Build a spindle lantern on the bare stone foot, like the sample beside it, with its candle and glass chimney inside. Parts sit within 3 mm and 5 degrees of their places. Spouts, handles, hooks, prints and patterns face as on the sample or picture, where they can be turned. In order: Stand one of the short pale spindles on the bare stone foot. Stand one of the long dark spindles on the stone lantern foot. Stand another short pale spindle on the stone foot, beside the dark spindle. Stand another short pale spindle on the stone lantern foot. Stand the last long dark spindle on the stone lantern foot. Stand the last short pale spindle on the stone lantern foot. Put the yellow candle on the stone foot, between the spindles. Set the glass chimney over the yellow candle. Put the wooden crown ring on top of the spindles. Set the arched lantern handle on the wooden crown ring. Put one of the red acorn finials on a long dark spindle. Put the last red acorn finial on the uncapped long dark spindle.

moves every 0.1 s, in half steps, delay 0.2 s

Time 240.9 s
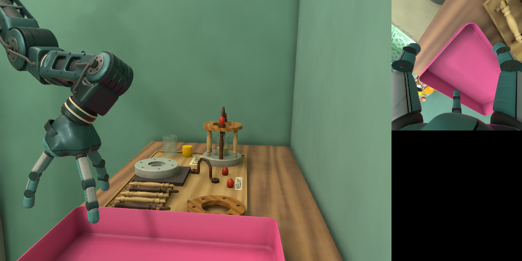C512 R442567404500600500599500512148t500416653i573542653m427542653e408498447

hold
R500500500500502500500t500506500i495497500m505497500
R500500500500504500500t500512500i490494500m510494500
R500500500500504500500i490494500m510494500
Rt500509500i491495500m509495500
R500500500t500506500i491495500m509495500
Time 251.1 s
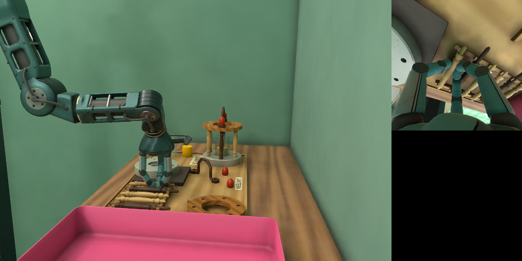C512 R471590485500600500486500401006t500478652i505503651m494503651e403527471

R499472498501498482500
R499472498501496471500
R498470499500496467500
R498468501499496465500i473483476m529482475
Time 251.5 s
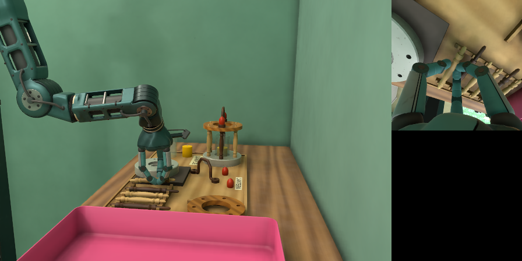C512 R471585485510599501487502401006t500478652i505503651m494503651e395529471

R499470504499496463500i473483476m529482474
R500472508500494461500i473483476m528482474
R501472511499494463500t500528484i473483476m528482474
R501472513499496463500i473483476m528482475
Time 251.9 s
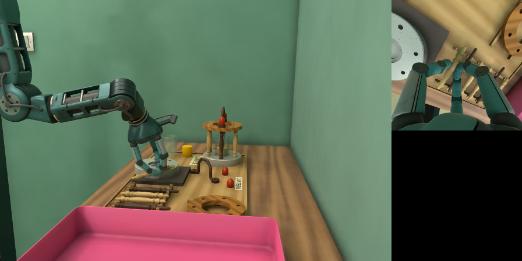C512 R472578485537593501492504400006t500478652i505503651m494503651e382531472

R500472516501496463500i473483476m528482475
R501472521501494463500i473483476m528482474
R502474523500494461500i473483476m528482474
R501476527500494461500i473483476m528482474
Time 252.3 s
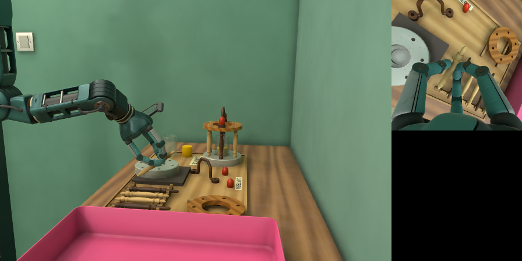C512 R473571489562579503497506400006t500479652i505503651m494503651e369531472

R502476532501494463500i473483477m528482475
R504478534501496463500i473482476m528481475
R503480538499496463500i473482476m528481475
R503480542500494461500i473482476m528481475
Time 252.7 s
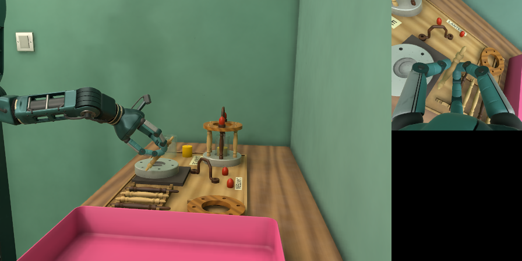C512 R474565495581558505503506400006t500479652i505503651m494503651e361530471

R504482547502494461500i474482477m528481475
R503484550501494463500i474482477m528481475
R504488555499494463500i474482477m528481475
R503492559499494465500i474482477m527481475
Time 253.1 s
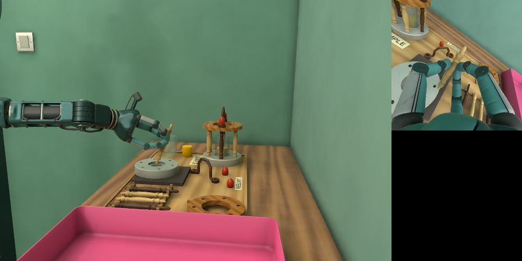C512 R475560505594532509508504400006t500479652i505503651m494503651e359530468

R500502562500496469500i474482477m527481475
R498510564501496473500i474482477m527481475
R499514558499496479500i474482477m527481475
R499518545500498485500i474482477m527481475
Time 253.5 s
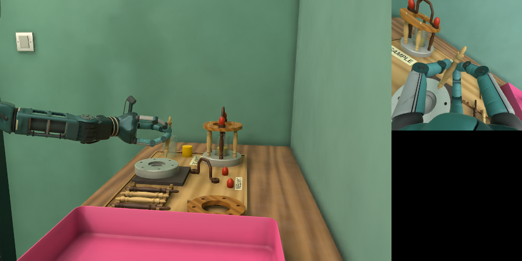C512 R476559518599509512512501401006t500479652i505503651m494503651e367531467

R496518532i474482477m527481475
R496510515i474482477m527481475
Ri474482477m527481475
Ri474482477m527481475
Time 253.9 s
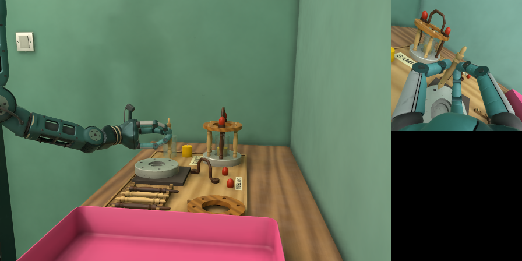C512 R475563527599500513513500401006t500479652i505503651m494503651e372531470

Ri474482477m527481475
Ri474482477m527480475
Ri474482477m527480475
Ri475482477m527480475
Rt500528483i475482477m527480475
Ri475482477m527480475
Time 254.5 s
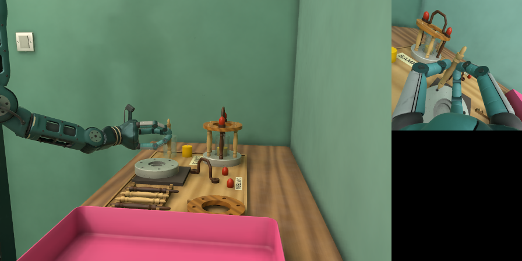C512 R475563527599500513513500401006t500479652i505503651m494503651e372531469

Ri475482478m527480476
R500502500i475482478m527480476
R504508501i475482478m526480476
R506514502501500502500i475482478m527480476
R504516501i475482478m526480476
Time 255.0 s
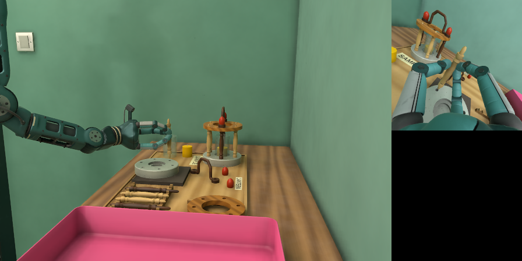C512 R475563527599500513513500401006t500479651i505503651m494503652e373531470

R502518501i475482478m526480476
R500518500i475482478m526480476
R499520498i475481478m526480476
R499526498i475481478m526480476
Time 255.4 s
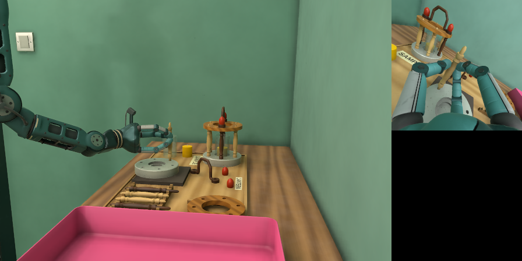C512 R476566528599501513513501401006t500479651i506503651m494503651e375531471

R499532498i470483474m526480476
Ri470483473m526480476
Rt500527486m530483473
R499526496
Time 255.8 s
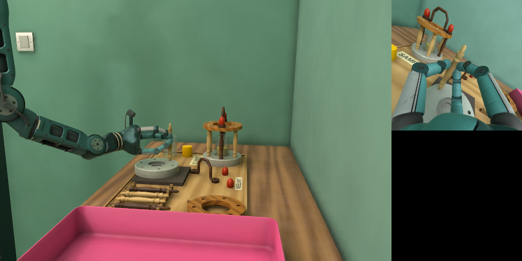C512 R476567528599498513513502401006t500479651i506503651m495503651e377531472

hold
hold
R497532495
R497538495
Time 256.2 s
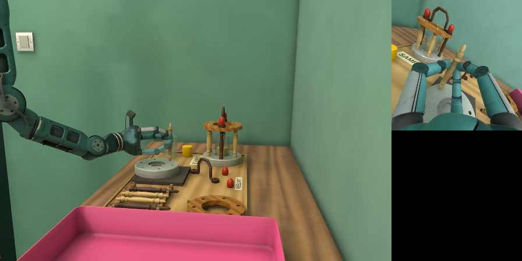C512 R476567528599498513513502401006t500478652i505503651m495503651e377531473

R497540495
R499538496
R499534496
hold
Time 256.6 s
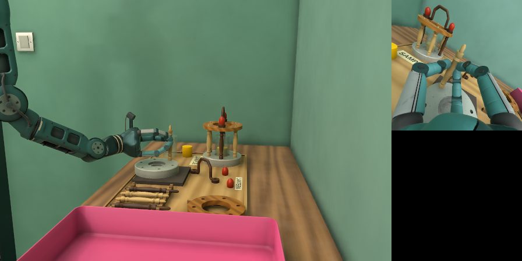C512 R476569528599498513513502401006t500478652i505503651m495503651e378531474

hold
R497516495
R497502495t500521489i477487481m523487481
R499502496t500507497i492495495m509495495
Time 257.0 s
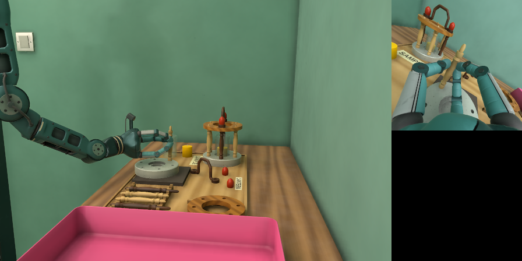C512 R476569528599498513513502401006t500478652i505503651m495503651e378531473

R499502498t500499500i501500500m501500500
Rt500499500i501501500m499500500
Rt500499500i502501500m499501499
Rt500499499m498501499
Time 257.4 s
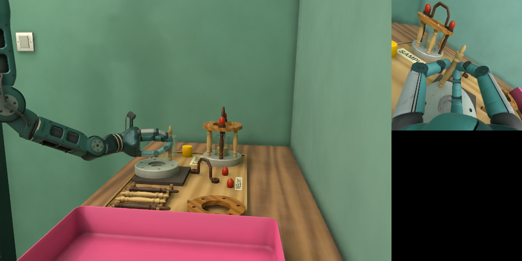C512 R476569527599501513513501401009t500476652i507504652m494504652e376531472

Rt500495500i506503500m494503500
Rt500490499i514508500m484509500
Rt500492500i514508501m483510501
Rt500497500m488507501
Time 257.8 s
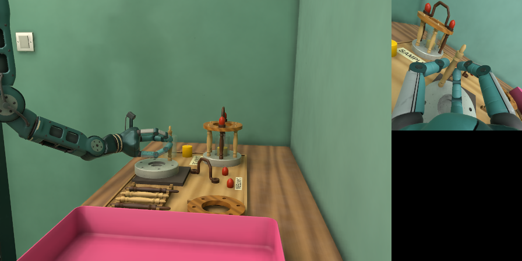C512 R476569527599501513513501401017t500472652i510506651m490506652e376531472

Rt500502501m495503501
Rt500504500
Rt500505500i501501500
Rt500505500
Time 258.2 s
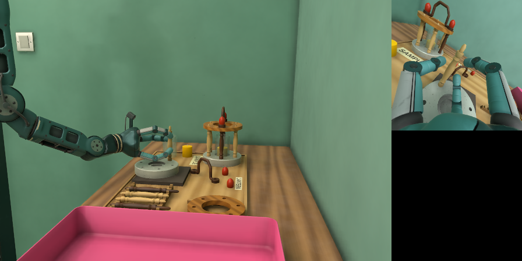C512 R476569527599501513513501401040t500468652i522513652m476514653e376531472

hold
R498500499i498499500m503498500
R486500496i499499500m502499500
R475500493499500504500t500506498i491495497m509495497
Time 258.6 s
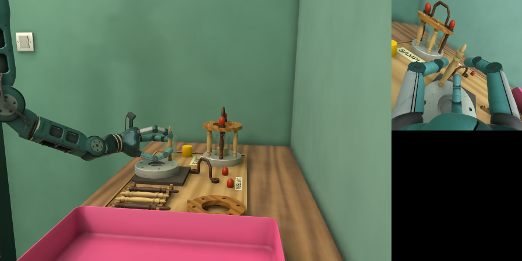C512 R476569527599501513513501401037t500473652i523513652m476514653e376531472

R476502490499502510500t500502500i499499500m501499500
R481502485500502516500t500505498i494497497m507496497
R487502478501502521500t500510496i489493494m512493494
R493502471500502523500t500500501i502501501m498501501
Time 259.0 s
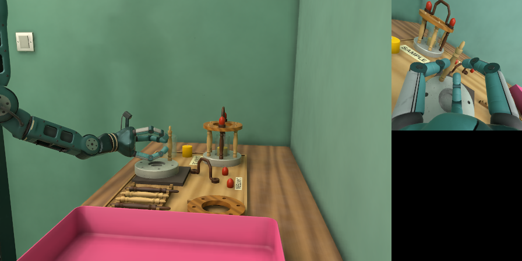C512 R471570526599507512512501401027t500476652i518510651m482511652e370531468

R495502470500502523500
R496502468500504523500
R498502468500504523500
R500502469500504523500t500499500i502501501
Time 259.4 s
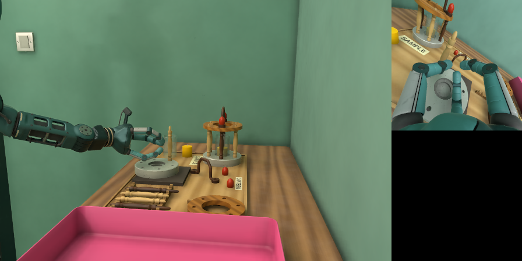C512 R469571519597523511510503401025t500478652i518510651m482510652e363530465

R499504463500504525500
R502504453500504531500
R502506445499504537500
R503510441498506539500
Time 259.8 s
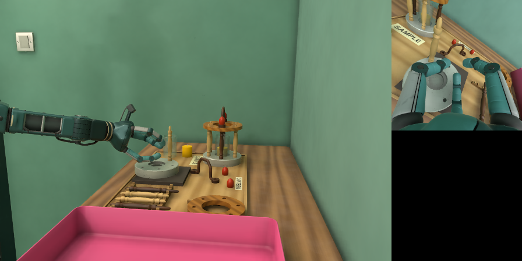C512 R469571512591540508507505400030t500476652i520512652m480512652e359529466

R505510441500506539500
R506510446500506539500
R507510448498506539500
R507510450498506539500
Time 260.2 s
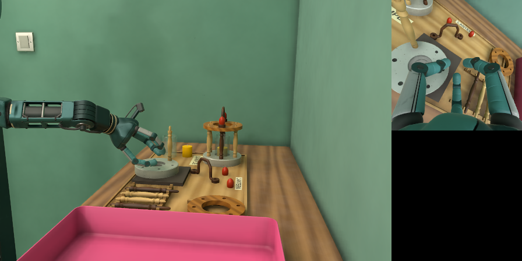C512 R469574499576565505501506400030t500476652i520512653m480512652e362530471

R506510452500506539500
R506510454500506539500
R507512458499504537500
R508512463499504537500
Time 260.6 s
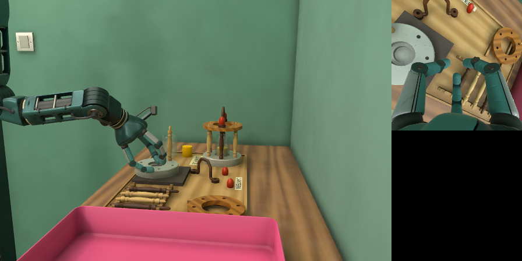C512 R470576487554584502495506400030t500476652i520512653m480512652e374531472

R507512467498506539500
R505514472498506539500
R504516478501504537500
R502518484499504535500
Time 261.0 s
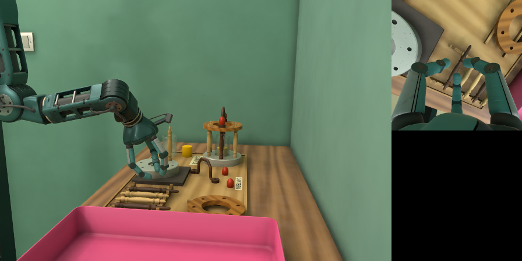C512 R470580479528596500490503401030t500476652i520512653m480512652e389530470

R503514488499504529500
R502508494501502521500
R499506498501502513500
hold
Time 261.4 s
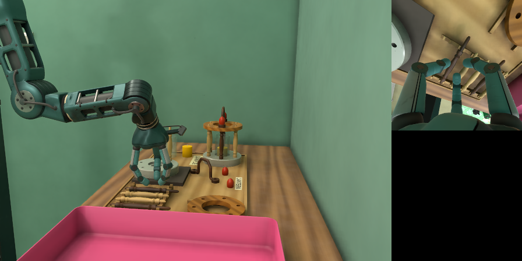C512 R470583476504600500487501401030t500476652i520512653m480512652e401527468

R500500500
hold
hold
hold
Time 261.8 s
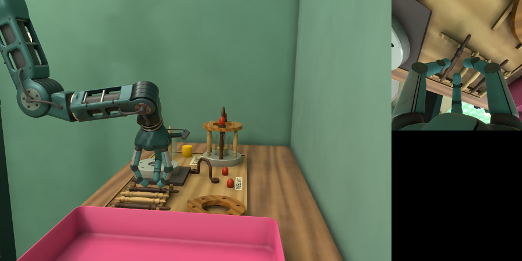C512 R470584476501600500486500401030t500476652i520512653m480512652e402527468

R500512500499500502500
R500526500
R500530500
R500526500
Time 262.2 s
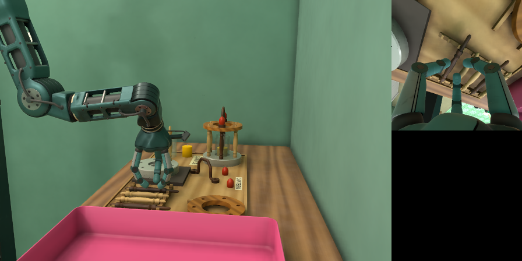C512 R470586476500600500486500401030t500476652i520512653m480512652e402527468

R498514499
hold
hold
R500500500t500503500i497499500m502499500
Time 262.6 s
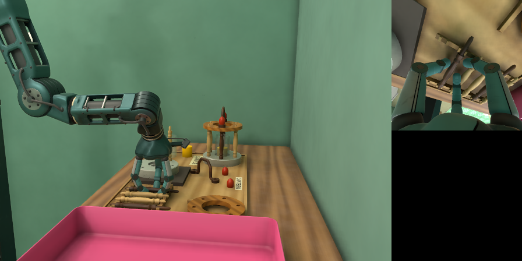C512 R470590476500600500486500401030t500476652i520512653m480512652e402527468

Rt500505500i496497500m504498500
Rt500505500
Rt500499500i495497500m504497500
Ri495497500m504497500
Ri495497500m504497500
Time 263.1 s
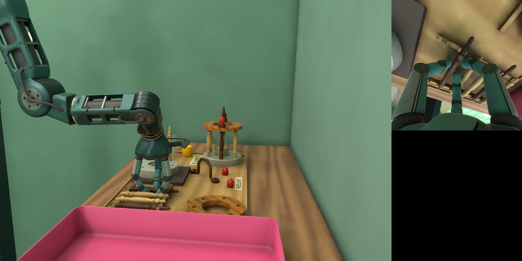C512 R470590476500600500486500401023t500479653i516509653m483510652e402527468

R500500500i495497500m505497500
Ri495497500m505497500
Ri495497500m505497500
Ri495497500m505497500
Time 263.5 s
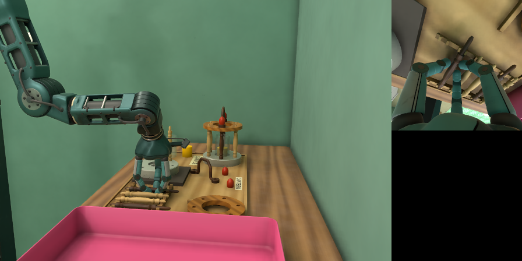C512 R470590476500600500486500401016t500477653i511506653m488507653e402527468

Ri499499499m505497499
Rm506497499
Rt500512495i486492491m513493492
Rt500522490i474485481m524486481
